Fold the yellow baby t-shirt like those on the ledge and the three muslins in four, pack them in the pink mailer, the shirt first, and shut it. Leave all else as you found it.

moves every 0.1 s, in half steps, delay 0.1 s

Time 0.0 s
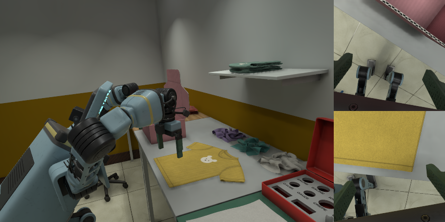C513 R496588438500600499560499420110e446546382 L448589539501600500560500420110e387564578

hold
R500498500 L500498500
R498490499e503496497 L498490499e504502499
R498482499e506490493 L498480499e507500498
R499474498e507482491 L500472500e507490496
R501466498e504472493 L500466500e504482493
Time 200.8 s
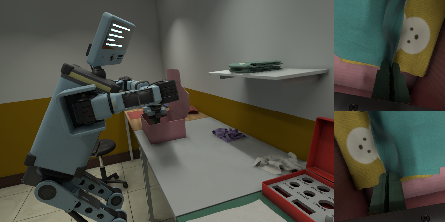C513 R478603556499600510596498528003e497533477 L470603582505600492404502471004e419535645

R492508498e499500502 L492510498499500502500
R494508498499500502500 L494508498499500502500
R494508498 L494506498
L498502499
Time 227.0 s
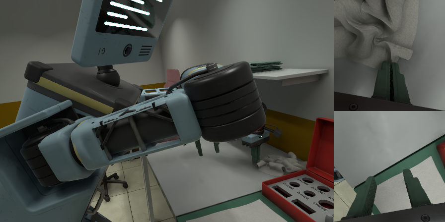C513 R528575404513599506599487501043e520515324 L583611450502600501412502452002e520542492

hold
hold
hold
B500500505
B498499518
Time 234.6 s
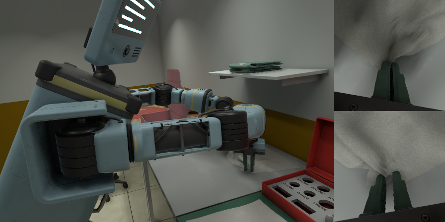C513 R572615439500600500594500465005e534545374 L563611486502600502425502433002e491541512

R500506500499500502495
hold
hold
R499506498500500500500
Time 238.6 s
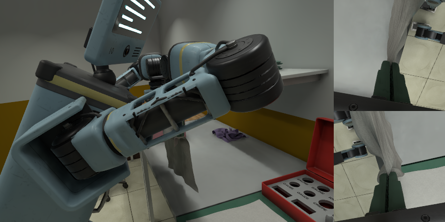C513 R506559407500600501596500529002e531507334 L490559458501600500404501471002e466508532

L498502506
hold
hold
hold
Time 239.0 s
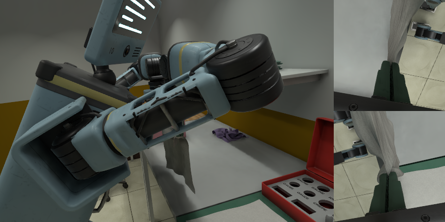C513 R505559407499600501596500529002e531507334 L490559458501600500404501471002e466508532

hold
hold
hold
hold
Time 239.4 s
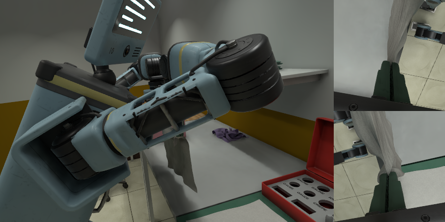C513 R505559407499600501596500529002e531507333 L490559458501600500404501471002e466508532

hold
hold
hold
hold
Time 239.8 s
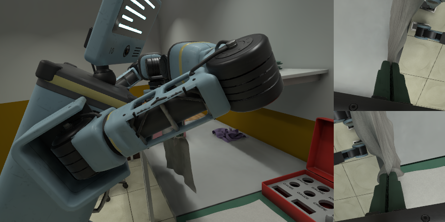C513 R505559407499600501596500529002e531507333 L490559458501600500404501471002e466508532

hold
hold
hold
hold
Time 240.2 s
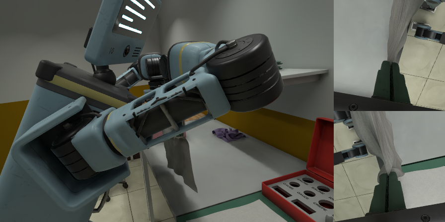C513 R505559407499600501596500529002e531507333 L490559458501600500404501471002e466508532

hold
hold
hold
R509508498 L505508505
R514516502 L513518506
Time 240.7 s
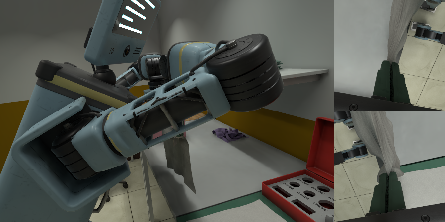C513 R505559407499600501596500529002e531507333 L490559458501600500404501471002e466508532

R519522505 L519524505
R525526509 L523526506
R528528510 L529528508
R532528511e505512504 L533528509
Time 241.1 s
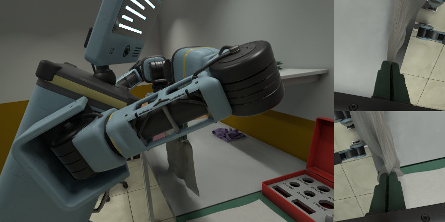C513 R509563409499600500596501529002e532510335 L494563459500600500404501471002e468511532

R540530513 L539528511e509514498
R546528515 L546528513e509512498
R552528514 L552528514
R556530516 L556530516
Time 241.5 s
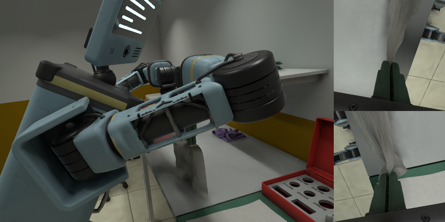C513 R516569411499600500596501529002e533513336 L501569461500600501404500471002e470514532

R559536519 L558534516
R559542519 L559540519
R560548517 L559546519498500499500
R562552517 L562552517
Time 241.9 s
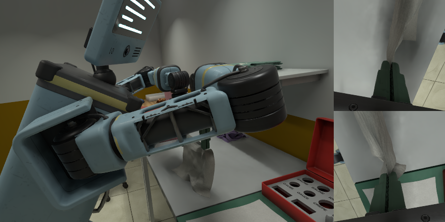C513 R528576415499600499596501529002e535519338 L513576465500600501404500471002e473520531

R561554519e508530515 L562554517e520526487
R561554519e507526519 L562554517e521522485
R560552517e507528521 L560552517e515512492
R558552516e506528522 L557552518e522530481
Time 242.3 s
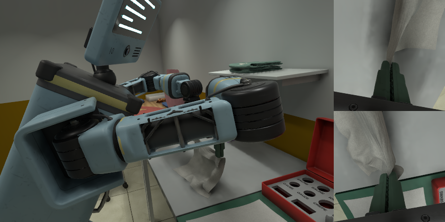C513 R540587418499600499596501529002e537525342 L526587468500600500404500471002e477525529

R557548518502502499500 L557546518
R555544517 L553544517
R550540514 L550538514500498500500
R546538513 L546536513
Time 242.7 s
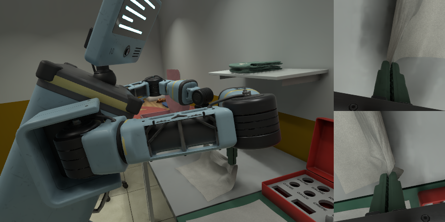C513 R552597422499600500596501528002e538531346 L537597472500600500404500471002e482531525

R542534512 L542532512500500500500
R539528511 L538528513
R533522509 L533524509
R525518507 L525518507
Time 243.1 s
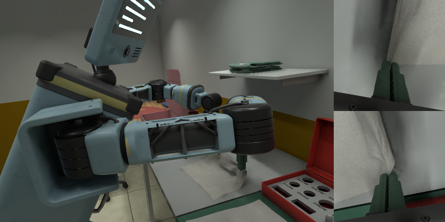C513 R561604425499600500596501528002e538537352 L546604475500600500404500471002e485536521

R513510504 L513510504
R506504502 L505504504
hold
hold
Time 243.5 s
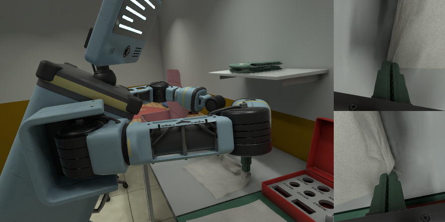C513 R565607426500600500596500528002e538538354 L550607476500600500404500471002e487538519

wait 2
R500502500500500500518 L500502500500500500518
R500504500500500500540 L500504500500500500540
R500500500 L500500500
R500494500 L500494500e503488497
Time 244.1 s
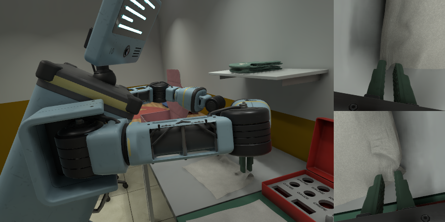C513 R565607426500600500596500528024e538539354 L550607476500600500404500471020e487538519

R500484500 L498484499
R498480499500498500500 L499478498
R497476497e501480498 L497476497500498500500
R497474497500498500500 L494474498
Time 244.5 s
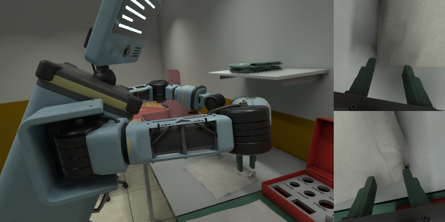C513 R565604426500600500596500529042e538537354 L550604476500600501404500471042e487536519

R493478496500498500500 L490480497500498500500
R490488493500496500500 L483488493500496500500
R478496483500494500500 L467496485500494500500
R464500473500494500500 L448500477500494500500
